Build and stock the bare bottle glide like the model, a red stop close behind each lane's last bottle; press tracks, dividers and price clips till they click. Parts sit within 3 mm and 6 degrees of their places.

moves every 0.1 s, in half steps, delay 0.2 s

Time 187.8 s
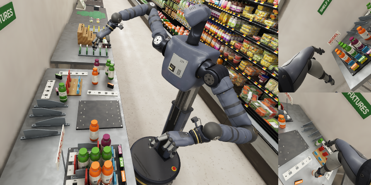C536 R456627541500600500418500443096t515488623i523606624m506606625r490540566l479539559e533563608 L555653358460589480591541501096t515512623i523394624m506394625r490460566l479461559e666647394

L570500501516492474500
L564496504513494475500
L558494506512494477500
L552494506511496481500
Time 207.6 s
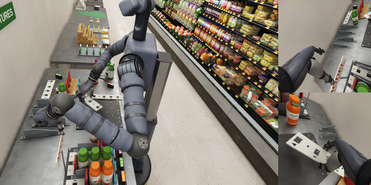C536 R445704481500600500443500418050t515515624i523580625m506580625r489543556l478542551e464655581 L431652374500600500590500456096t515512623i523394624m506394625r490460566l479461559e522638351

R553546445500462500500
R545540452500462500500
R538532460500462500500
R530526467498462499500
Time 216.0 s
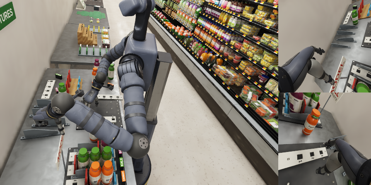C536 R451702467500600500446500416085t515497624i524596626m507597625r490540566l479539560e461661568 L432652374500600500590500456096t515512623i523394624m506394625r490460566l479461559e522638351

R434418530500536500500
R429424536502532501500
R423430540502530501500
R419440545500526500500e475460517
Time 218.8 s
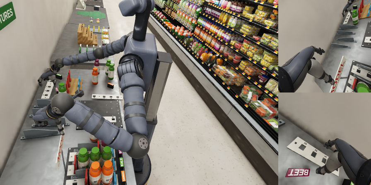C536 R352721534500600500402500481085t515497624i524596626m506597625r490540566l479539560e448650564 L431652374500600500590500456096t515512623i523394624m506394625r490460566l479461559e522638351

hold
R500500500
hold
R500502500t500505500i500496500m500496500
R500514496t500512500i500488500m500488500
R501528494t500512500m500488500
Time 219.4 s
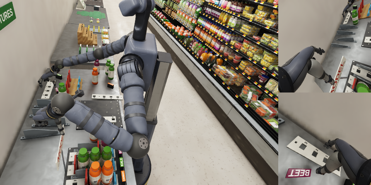C536 R352722534500600500402500481084t515497624i524596626m506596625r490540566l479539560e448650563 L431652374500600500590500456096t515512623i523394624m506394625r490460566l479461559e522638351

R500532496t500512500i500489500m500488500
R501524498t500511500i500489500m500489500
R500512500t500503500i500498500m500498500
Rt501514498i499494499m500494498r500500498l500500498
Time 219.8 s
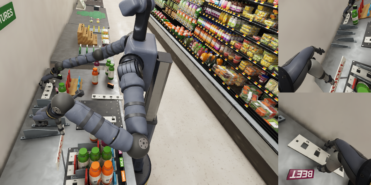C536 R352727533500600500402500481056t515511624i524583626m506582626r490540566l479539560e447651559 L431652374500600500590500456096t515512623i523394624m506394625r490460566l479461559e522638351

Rt502529494i498488498m499488496r500500497
Rt503536491i498483497m499483495r500500497l501500497
Rt503534492r500500497
R502504501502500501500t503537490i499479496m500480495r500500497l501501497
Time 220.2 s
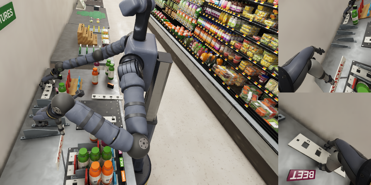C536 R352728533500600500402500481051t515515624i523580625m506580625r490540564l478539558e447651559 L432652374500600500590500455096t515512623i523394624m506394625r490460566l479461559e522638351

Rr500500497
Rr500500497l500500498
Rt503536490i498480497r500501497l500500498
hold
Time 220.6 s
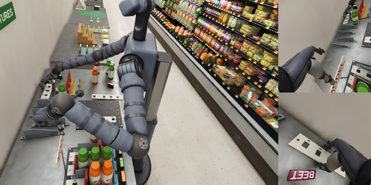C536 R352728533500600500402500481050t515515624i524580625m507580625r490540561l479540555e447651559 L432652374500600500590500456096t515512623i523394624m506394625r490460566l479461559e522638351

Rt503533491i498482497m499482495r500501498l500501498
Rt503532492i498483497m499483496r500501498l500501498
R501500503t502529493i499485497m499485496
R499480502500502500500i499485498m500485497r500501499l500501499
R500452500500506500500t502528494r499501499
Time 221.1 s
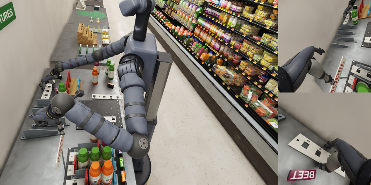C536 R352728533500600500402500481050t515515624i524579625m506580625r490541557l478541552e448652559 L432652374500600500590500456096t515512623i523394624m506394625r490460566l479461559e522638351

R503420499500518500500e507482547
R510402498500530500500e507480547
R515396496500534500500t502527495i498486498r500501500e507482538
R520398494500536500500m499486497e503484528
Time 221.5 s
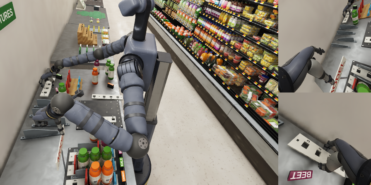C536 R352716533500600500400500490050t515514624i524579625m507580625r490542556l478542551e449649568 L431652374500600500590500455096t515512623i523394624m506394625r490460566l479461559e522638351

R525404489500536500500t502527495e500484520
R529408489498536499500i499487498
R533420491498536499500
R533434495501536498500t503530493i499485498m499485496
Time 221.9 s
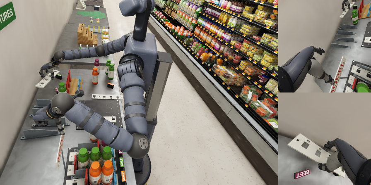C536 R357695531499600500401499516050t515514625i523579625m506579625r490543556l478542551e450646572 L431652374500600500590500456096t515512623i523394624m506394625r490460566l479461559e522638351

R530450496501536498500t503532492i499484497
R526462496501536498500m500484496
R525474498501536498500t503534491i499483497m500483495
R524482500500536500500
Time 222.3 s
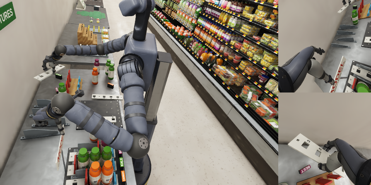C536 R364682531499600500409499542050t515514624i524579625m506579625r490543556l478542551e448645571 L431652374500600500590500455096t515512623i523394624m506394625r490460566l479461559e522638351

R523490504498536499500t503533492i498484497
R520494505499534497500t503531493m499484496
R516498503501530498500t502529493i498485497m499485496e493500486
R514500504500524500500t502528494i499486498m499486497
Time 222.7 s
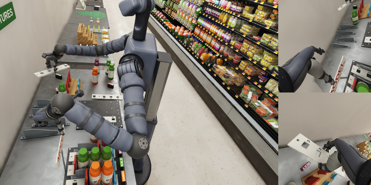C536 R369679531499600499424500565050t515514625i524579625m506579625r490543556l478542551e447646568 L431652374500600500590500456096t515512623i523394624m506394625r490460566l479461559e522638351

R508500501500512500500t502526494i499487498m500487496
Rt502526495m500487497
R500500500
Rt502528494i499486498
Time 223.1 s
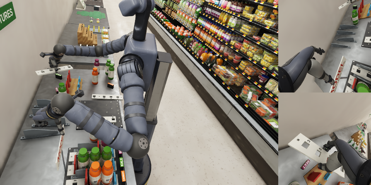C536 R371679531499600500433500575050t515514624i523579625m506579625r490543556l478542551e447646567 L431652374500600500590500456096t515512623i523394624m506394625r490460566l479461559e522638351

hold
Rt502530493m500486496 B494500504
Rt502531493i499485498m500485496 B484500511
B473500519
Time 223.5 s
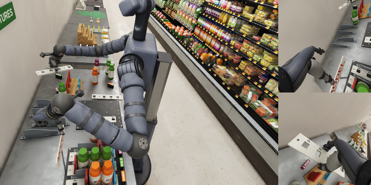C536 R371679531500600500433500574050t515514624i524579625m506579625r490543556l478542551e447646566 L432652374500600500590500456096t515512623i523394624m506394625r490460566l479461559e523638351

B463499526
L514496498 B453499533
R508494497 B445498538
B439498542
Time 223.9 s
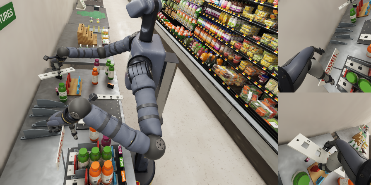C536 R383679520500600500428500569050t515514624i524579625m507579625r490543556l478542551e456646561 L455652367500600500593499462096t515512623i523394624m506394625r490460566l479461559e547638351

B435497545
B433497546
R502498501t502530493 L504498502 B433497546
B434497544
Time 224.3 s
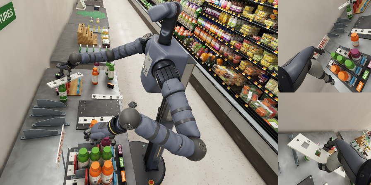C536 R406679501500600500419500559050t515514624i524579625m507579625r490543556l478542551e473646551 L498652360500600500597500475096t515512623i523394624m506394625r490460566l479461559e591638356

B438497542
B444498538
B451498532
B459499527
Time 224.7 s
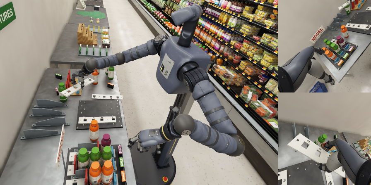C536 R432678487499600500412500548050t515514624i524579625m507579625r490543556l478542551e491646545 L541652359500600500599500488096t515512623i523394624m506394625r490460566l479461559e633638367

R495504502 B469499521
L494502499 B480499513
R493502501 L491502500 B491499506
hold
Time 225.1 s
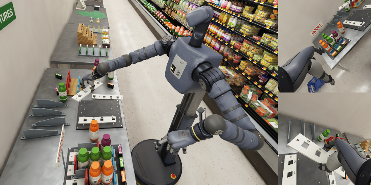C536 R446678481499600500409500542050t515514624i524579625m507579625r490543556l478542551e501646543 L563651360500600500600500494096t515512623i523394624m506394625r490460566l479461559e654638374

hold
hold
hold
R506496501 L506498501
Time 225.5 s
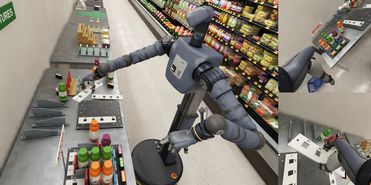C536 R444679481500600500409500542050t515514624i524579625m507579625r490543556l478542551e501646543 L562652360500600500600500494096t515512623i523394624m506394625r490460566l479461559e655638374

hold
hold
hold
hold
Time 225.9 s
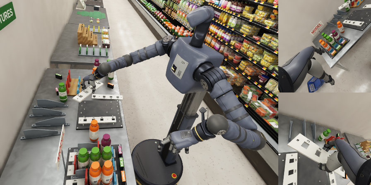C536 R445679481500600500409500542050t515514624i524579625m507579625r490543556l478542551e501646543 L563652360500600500600500494096t515512623i523394624m506394625r490460566l479461559e655638374

R504500502500510500500 B500500500
R510500502500520500500
R513504499500528500500
R513510499500534500500
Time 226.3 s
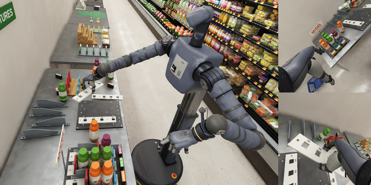C536 R446679481500600500412500548050t515514624i524579625m507579625r490543556l478542551e501647541 L563652360500600500600500494096t515512623i523394624m506394625r490460566l479461559e655638374

R515518500500536500500
R520524500500536500500e506508472
R524532500500536500500e492486483
R527542499500538500500e482470492
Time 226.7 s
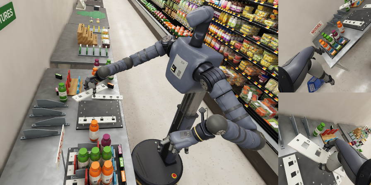C536 R449683481500600499428500569050t515514624i524579625m507579625r490543556l478542551e503649535 L562652360500600500600500494096t515512623i523394624m506394625r490460566l479461559e655638374

R528558502500538500500e490484487
R531574499501538498500e509510475
R530586496501538498500t503529494i499486498e522528466
R526592496500536500500e529534460
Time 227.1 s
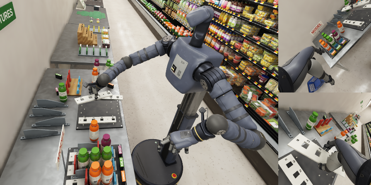C536 R455695481500600500450500586050t515514624i524579625m507579625r490543556l478542551e502647532 L563652360500600500600500494096t515512623i523394624m506394625r490460566l479461559e655638374

R520592496500534500500e530530457
R512584497500530500500e527520455
R505564498500522500500
R503540499500514500500
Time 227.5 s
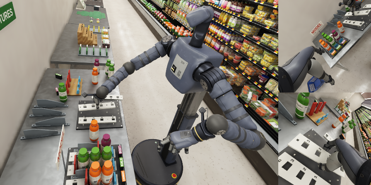C536 R460714480500600500473500596050t515514624i524579625m507579625r490543556l478542551e508653523 L563652360500600500600500494096t515512623i523394624m506394625r490460566l479461559e655638374

R500520500500508500500
R499508502
hold
hold
